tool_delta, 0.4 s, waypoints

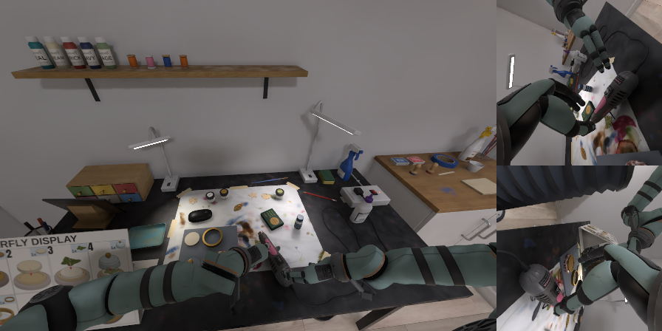R 163 577 242, -29 80 52, -93 -11 -35, 78, tips 13 -6 104, 18 84 105, 3 85 105. L 32 539 262, -3 92 40, -87 17 -46, 30, tips 13 -18 105, 18 -60 106, 4 -60 105. Base. Camera 712, 1 60 80, 100 -1 0

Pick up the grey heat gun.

R528504546501497480499t500500500i500500500m500500500 L528461545502500506501t500500500i500499500 B500500500
